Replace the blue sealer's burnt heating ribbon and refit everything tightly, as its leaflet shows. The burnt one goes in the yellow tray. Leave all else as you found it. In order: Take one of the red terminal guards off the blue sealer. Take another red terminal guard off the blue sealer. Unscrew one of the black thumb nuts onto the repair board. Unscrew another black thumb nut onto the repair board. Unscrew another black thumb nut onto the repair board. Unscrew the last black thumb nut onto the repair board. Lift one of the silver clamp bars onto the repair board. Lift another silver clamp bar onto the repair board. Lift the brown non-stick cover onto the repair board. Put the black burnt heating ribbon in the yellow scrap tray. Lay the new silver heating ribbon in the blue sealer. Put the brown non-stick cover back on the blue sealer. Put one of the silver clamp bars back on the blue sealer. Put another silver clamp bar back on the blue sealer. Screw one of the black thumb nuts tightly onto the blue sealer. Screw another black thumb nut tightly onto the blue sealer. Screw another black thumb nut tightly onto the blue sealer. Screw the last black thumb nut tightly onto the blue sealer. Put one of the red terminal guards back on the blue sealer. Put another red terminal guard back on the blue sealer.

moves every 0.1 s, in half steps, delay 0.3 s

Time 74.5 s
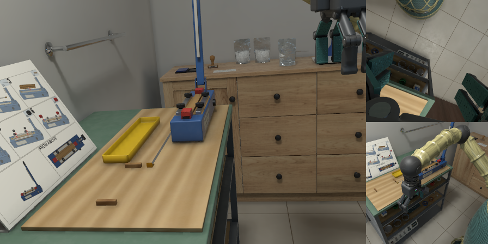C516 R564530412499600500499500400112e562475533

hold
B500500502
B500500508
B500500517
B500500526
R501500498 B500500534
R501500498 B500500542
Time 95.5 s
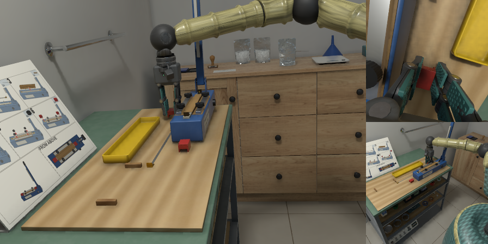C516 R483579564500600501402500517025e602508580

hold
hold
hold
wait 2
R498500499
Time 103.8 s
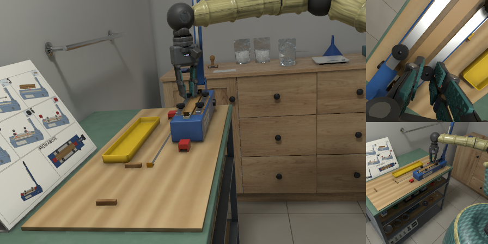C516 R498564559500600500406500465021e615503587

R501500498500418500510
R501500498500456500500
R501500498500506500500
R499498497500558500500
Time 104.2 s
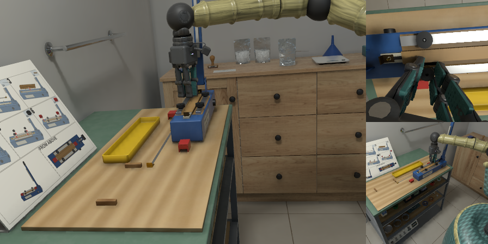C516 R498564559500600501465501406021e615507588

R499498497500590500500
R500498500500600500500
R500498500500602500500
R500500500500602500500
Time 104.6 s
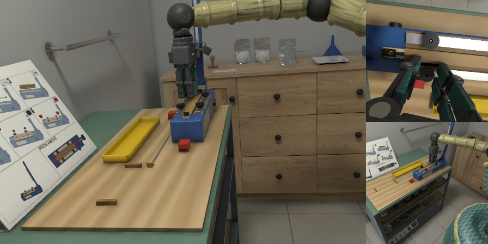C516 R498564559500600500449501414031e615505587

R500500500502602501500
R501498498500602500500
R501498498500600500500e501486494
R498498499500602500500
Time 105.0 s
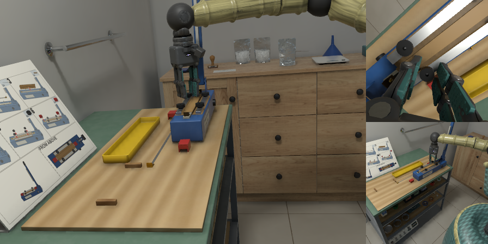C516 R498564559500600500406500465031e615502586

R498500499500602500500
R501498498500600500500
R501498498500602500500
R500498500500602500500
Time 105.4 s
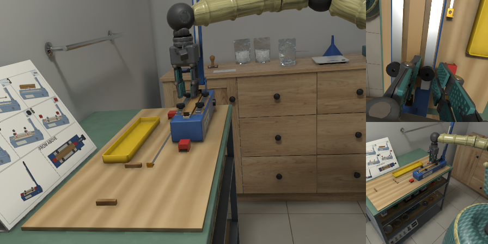C516 R498564559500600501409500542031e615498585

R500500500500600500500
R501498498502602501500
R501498498502602501500
R500498500500604500500
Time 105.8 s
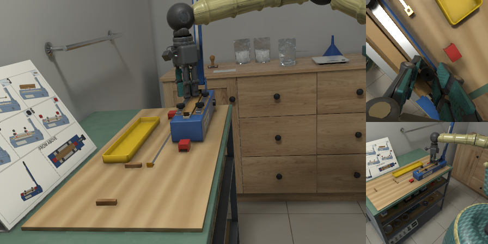C516 R498564559500600500464500593031e615493582

R500500500500606500500
R500498500500606500500
R501498498500606500500
R500498500500606500500
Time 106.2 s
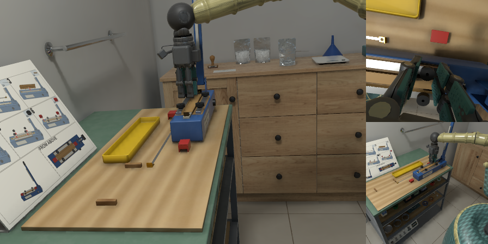C516 R498564559500600501550499586031e615485577

R500500500500608500500
R500498500500606500500
R501498498500606500500
R499498497500604500500
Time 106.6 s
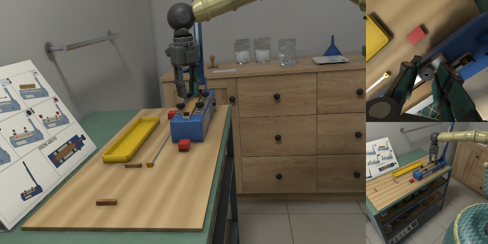C516 R498564559500600501597500523031e615478572

R501500498500600500482
R500498500500568500500
hold
R500498500501472498500
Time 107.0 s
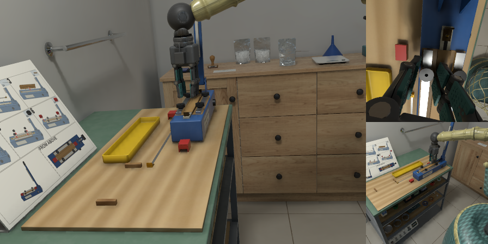C516 R498564559500600500584500445031e613470565

R500498500502426501500
R501498498500402500500
R501498498500394500500
R501498498500394500500
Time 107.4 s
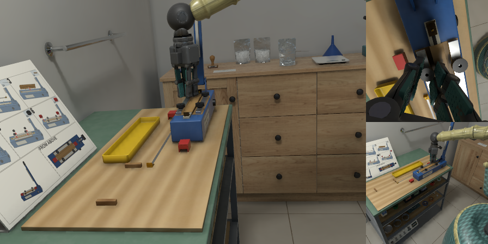C516 R498564559500600501582500443021e613471566

R501498498500394500500
R501498498500394500500
R501498498498394499500
R501498498500394500500
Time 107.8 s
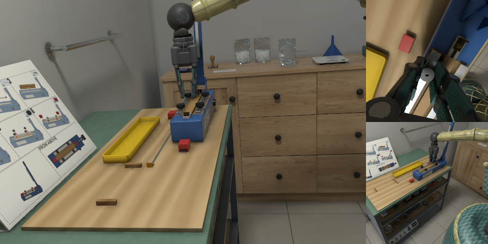C516 R498564559500600501598500519021e615479573

R501498498500394500500
R501498498500394500500
R501498498500396500500
R501498498500398500500
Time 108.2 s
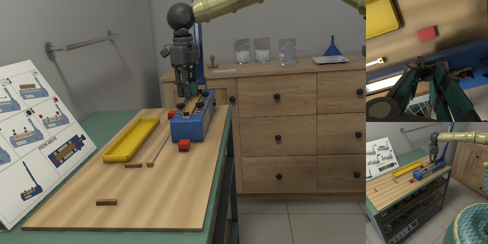C516 R498564559499600501553499585021e616487579

R503498499500400500500
R503498499500398500500
R501498498500398500500
R501498498500398500500
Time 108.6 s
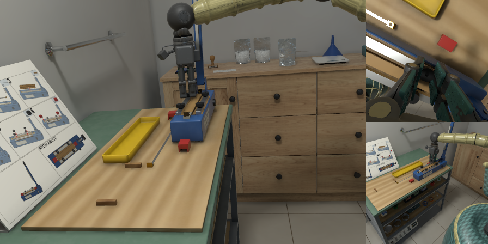C516 R498564559499600501487499599021e616491581

R501498498502398501500
R500498500502398501500
R500498500500398500500
R500498500500398500500
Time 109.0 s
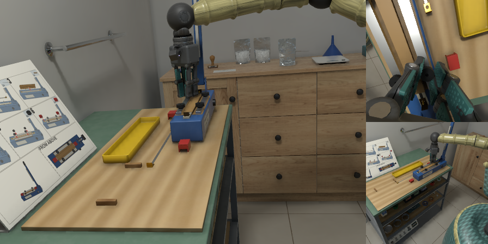C516 R498564559500600500415500553021e616498585

R500498500500400500500
R500498500500400500500
R500498500500398500500
R500498500500398500500
